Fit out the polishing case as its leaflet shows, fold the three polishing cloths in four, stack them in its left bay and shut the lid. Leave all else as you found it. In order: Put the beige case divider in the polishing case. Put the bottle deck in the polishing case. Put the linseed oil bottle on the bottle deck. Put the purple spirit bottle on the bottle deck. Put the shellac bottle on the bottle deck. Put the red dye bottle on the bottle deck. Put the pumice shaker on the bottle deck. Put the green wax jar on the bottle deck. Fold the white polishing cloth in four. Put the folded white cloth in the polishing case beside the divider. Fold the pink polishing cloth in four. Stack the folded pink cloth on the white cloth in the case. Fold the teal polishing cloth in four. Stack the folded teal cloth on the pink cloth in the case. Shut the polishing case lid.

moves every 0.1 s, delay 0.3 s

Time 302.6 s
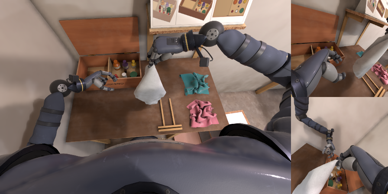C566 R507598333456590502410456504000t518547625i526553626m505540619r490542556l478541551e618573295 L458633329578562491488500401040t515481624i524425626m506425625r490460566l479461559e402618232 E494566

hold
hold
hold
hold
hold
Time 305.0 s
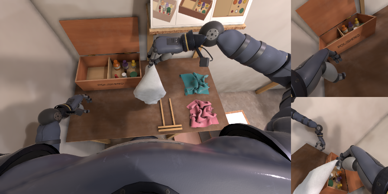C566 R507598333456590502410456504000t518547625i526553626m505540619r490542556l478541551e618573295 L414661305510599503507502400040t515481624i524425626m506425625r490460566l479461559e423618200 E494566

hold
hold
hold
hold
hold
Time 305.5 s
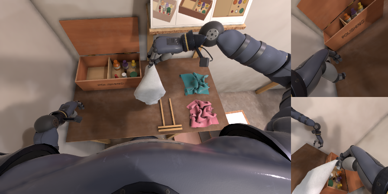C566 R507598333456590502410456504000t518547625i526553626m505540619r490542556l478541551e618573294 L409662300500600500509500400040t515481624i524425626m506425625r490460566l479461559e425618198 E494566

R494500501500501499500
R487500501
R478500502500502499500
R472500502
R469499502500502499500
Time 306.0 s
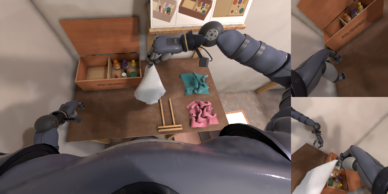C566 R505598334457590502410457504000t518547625i526553626m505540619r490542556l478541551e616574297 L409662300500600500509500400040t515481624i524425626m506425625r490460566l479461559e424618198 E494566

R469499503500503499500
R470500502500503499500
R470500502500502499500
R470500503500502499500e475499519
R470500503500503499500e475500517
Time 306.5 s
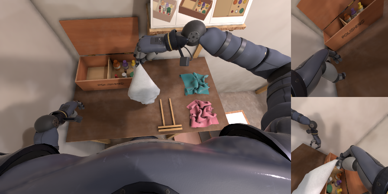C566 R490598335459591503409459508000t518547625i526553626m505540619r490542556l478541551e605576307 L409662300500600500509500400040t515481624i524425626m506425625r490460566l479461559e425618198 E494566

R470501503e474504514
R470502502500502500500e473504513
R470502503500503500500e472504512
R470501503501503499500
R470501504501502499500
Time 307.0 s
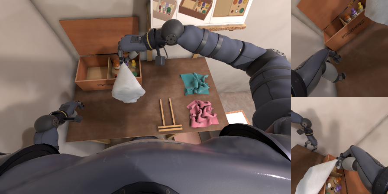C566 R474599336460592504409460511000t518547625i526553627m505539619r490542556l478541551e590577316 L409662300500600500509500400040t515481624i524425626m506425625r490460566l479461559e425618198 E494566

R470502504500502500500
R470503503500503500500
R470503503500503499500
R470502503500503499500
R471502503
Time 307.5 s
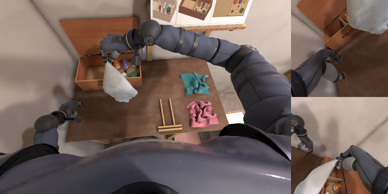C566 R458600339462592506409461515000t518547625i526553627m505539619r490542556l478541551e574579321 L409662300500600500509500400040t515481624i524425626m506425625r490460566l479461559e425618198 E494566

R474502503500502500500
R479501503500502500500
R484501502
R489500501501501500500
R494500500
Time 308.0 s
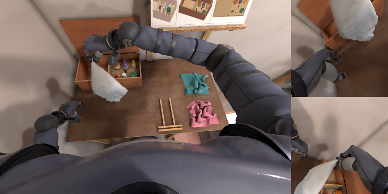C566 R443601340463593507409463519000t518547625i526553627m505539619r490542556l478541551e560579323 L409662300500600500509500400040t515481624i524425626m506425625r490460566l479461559e425618198 E494566

R499500500500501500500
hold
hold
hold
hold
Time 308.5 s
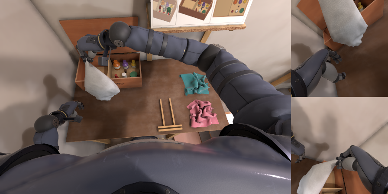C566 R439602341464593508409463520000t518547625i526553627m505539619r490542556l478541551e556580323 L409662300500600500509500400040t515481624i524425626m506425625r490460566l479461559e425618198 E494566

R502506498500502500500
R506514495500503499500
R511523491499505498500
R514529489499507498500
R516532487499507497500
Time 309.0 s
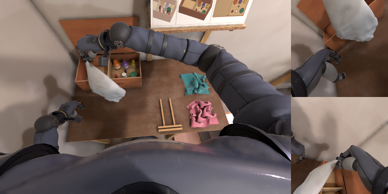C566 R439604340464593509410463522000t518547625i526553627m505539619r490542556l478541551e557582322 L409662300500600500509500400040t515481624i524425626m506425625r490460566l479461559e425618198 E494566

R516530486499506497500
R517529486499506497500
R518529485498506496500e513516487
R519529485498505496500
R519528485498505496500
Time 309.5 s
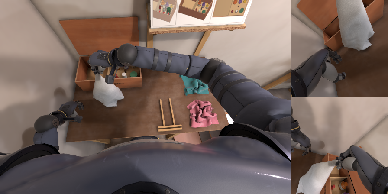C566 R447619334470595511411468533000t518548624i526554627m505539619r490542556l478541551e564594314 L409662300500600500509500400040t515481624i524425626m506425625r490460566l479461559e424618198 E494566

R519528485498505496500
R519528486499505496500
R519528486499505497500
R519528485498505497500
R519528485498505496500
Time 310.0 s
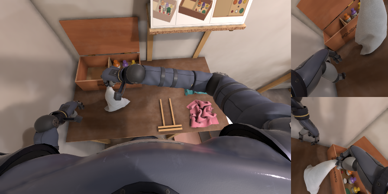C566 R458634326477597510413475542000t518548624i526554627m505539619r490542556l478541551e571602306 L409662300500600500509500400040t515481624i524425626m506425625r490460566l479461559e424618198 E494566

R519528485498505496500
R519528485498505496500
R520528485499506497500e513510482
R521526484499506497500e514509482
R522525484498505497500e514508480
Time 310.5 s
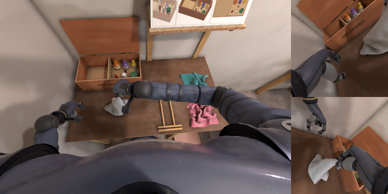C566 R468650318484598509416482551000t518548624i526554627m505539619r490542556l478541551e578610296 L409662300500600500509500400040t515481624i524425626m506425625r490460566l479461559e424618198 E494566

R523524483498505497500
R523522483498506497500
R524521482498506497500
R525520482498505498500t504544471
R526520482498505498500
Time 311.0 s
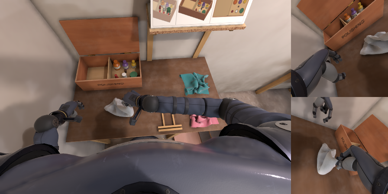C566 R480664309490599507420488559000t518548624i526554627m505539619r490542556l478541551e586614285 L409662300500600500509500400040t515481624i524425626m506425625r490460566l479461559e424618198 E494566

R525520482498506498500
R525520481498506498500
R525521481498505497500e515499481
R525520482498505497500e514498483
R524520483498506498500e513498482
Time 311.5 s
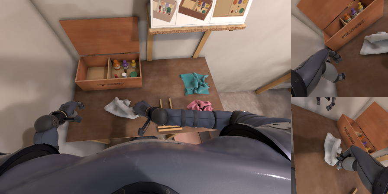C566 R494674299495600504427494568000t518548624i526554627m505539619r490542556l478541551e595615272 L409662300500600500509500400040t515481624i524425626m506425625r490460566l479461559e424618198 E494566

R522518484498505498500
R519515486499504498500
R514511490499503498500
R510508493499503499500
R505504497
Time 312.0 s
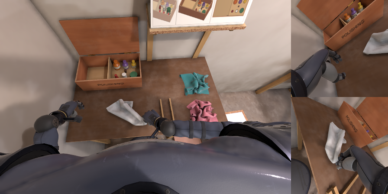C566 R507684290499600501433499574000t518548624i526554627m505539619r490542556l478541551e601614263 L409662300500600500509500400040t515481624i524425626m506425625r490460566l479461559e424618198 E494566

hold
hold
R500500499
hold
hold
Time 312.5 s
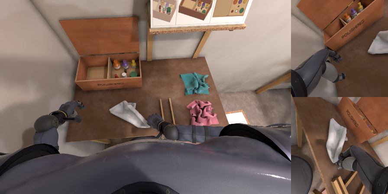C566 R510687287500600500435500576000t518548624i526554627m505539619r490542556l478541551e603613261 L409662300500600500509500400040t515481624i524425626m506425625r490460566l479461559e424618198 E494566

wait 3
R497494503
R494486506501499501500
R491477510502499501500
R489471512502499501500
R487468513502498502500
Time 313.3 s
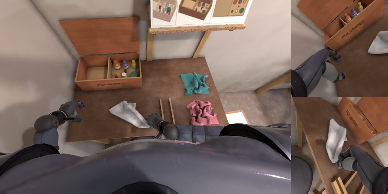C566 R509685289500600500435499576000t518548624i526554627m505539619r490542556l478541551e603613262 L409662300500600500509500400040t515481624i524425626m506425625r490460566l479461559e424618198 E494566

R487469513502498502500e497497516
R487469513502499502500e495498517
R487468513502499502500
R489468514502498502500
R490468514502498502500
